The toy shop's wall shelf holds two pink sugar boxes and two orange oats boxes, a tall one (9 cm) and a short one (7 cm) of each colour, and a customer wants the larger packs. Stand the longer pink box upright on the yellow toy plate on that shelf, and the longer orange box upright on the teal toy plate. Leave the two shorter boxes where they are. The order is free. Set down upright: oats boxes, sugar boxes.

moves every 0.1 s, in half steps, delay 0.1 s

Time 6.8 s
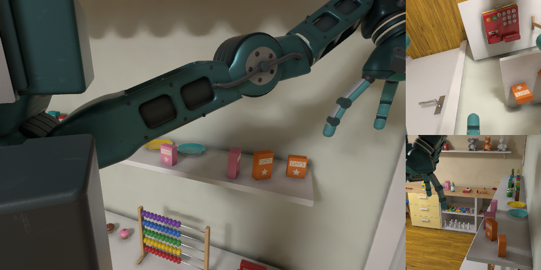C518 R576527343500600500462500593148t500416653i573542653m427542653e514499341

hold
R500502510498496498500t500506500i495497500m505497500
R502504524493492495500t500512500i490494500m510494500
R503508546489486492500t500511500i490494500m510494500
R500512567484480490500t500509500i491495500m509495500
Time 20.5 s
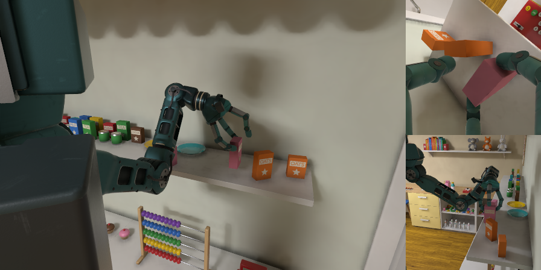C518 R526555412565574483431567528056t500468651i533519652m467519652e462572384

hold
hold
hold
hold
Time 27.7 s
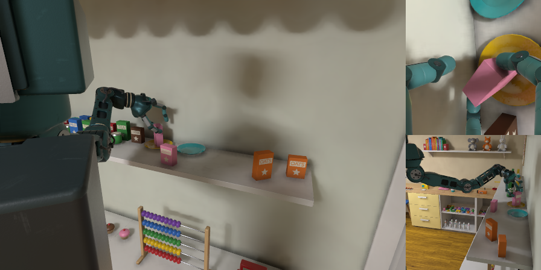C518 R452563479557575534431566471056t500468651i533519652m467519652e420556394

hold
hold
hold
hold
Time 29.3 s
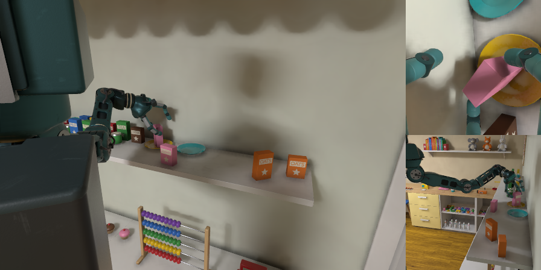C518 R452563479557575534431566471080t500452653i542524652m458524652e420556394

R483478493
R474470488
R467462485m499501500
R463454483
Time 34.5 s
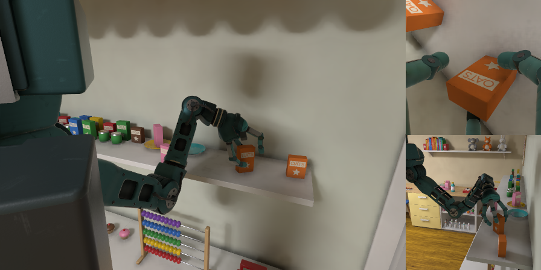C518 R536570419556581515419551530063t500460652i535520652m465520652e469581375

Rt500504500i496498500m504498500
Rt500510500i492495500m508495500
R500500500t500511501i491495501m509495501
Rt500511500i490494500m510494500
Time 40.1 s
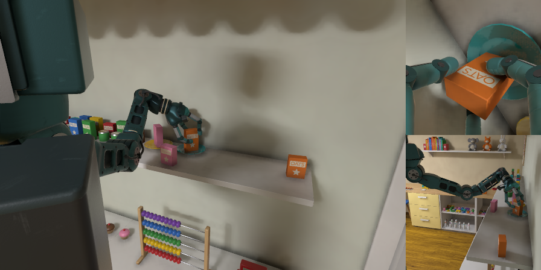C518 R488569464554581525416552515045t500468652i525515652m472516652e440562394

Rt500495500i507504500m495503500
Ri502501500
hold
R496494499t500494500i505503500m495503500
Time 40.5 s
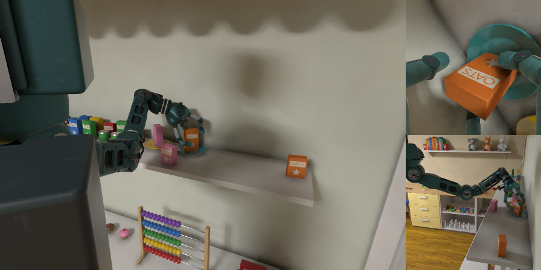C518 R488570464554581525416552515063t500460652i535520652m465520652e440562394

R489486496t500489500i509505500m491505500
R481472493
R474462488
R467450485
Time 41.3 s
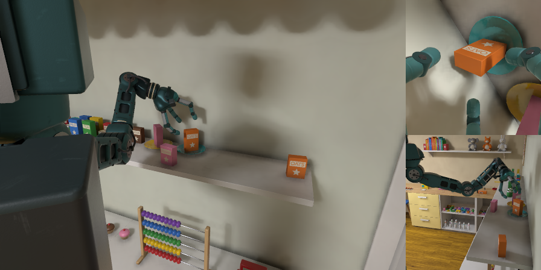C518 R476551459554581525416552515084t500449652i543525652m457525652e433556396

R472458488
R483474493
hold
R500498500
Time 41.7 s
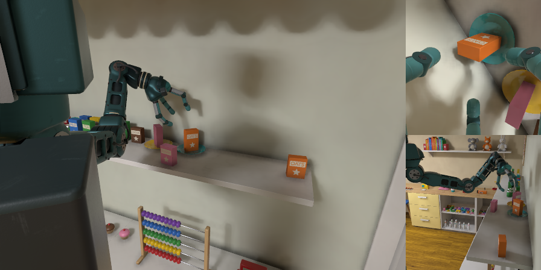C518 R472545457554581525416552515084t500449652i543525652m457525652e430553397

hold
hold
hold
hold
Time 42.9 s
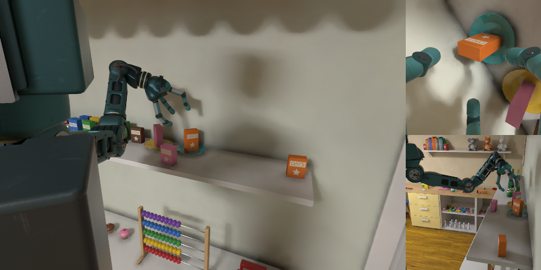C518 R472545457554581525416552515084t500449652i543525652m457525652e430553397

hold
hold
hold
hold
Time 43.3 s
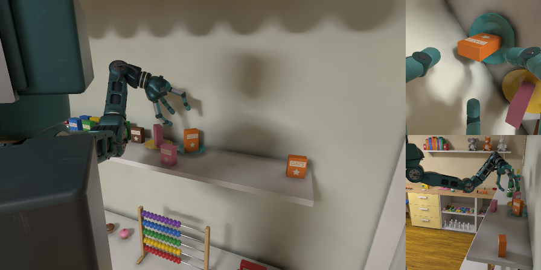C518 R472545457554581525416552515084t500449652i543525652m457525652e430553397

done
